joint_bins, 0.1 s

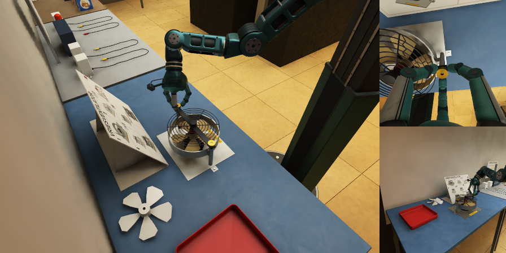R joints 4 36 62 40 -94 98, 583 35 133, 0 -1 -100, -13 -99 1, 25, tips 0 -21 152, 17 10 153, -18 11 152. Torso joints 841. Base. Camera 546 717 717, -1 -69 -72, -100 5 -4

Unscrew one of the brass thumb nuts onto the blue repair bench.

125 119 144 113 147 169 60 128 127 128 128 128 128 128 128 128 128 128 128 128
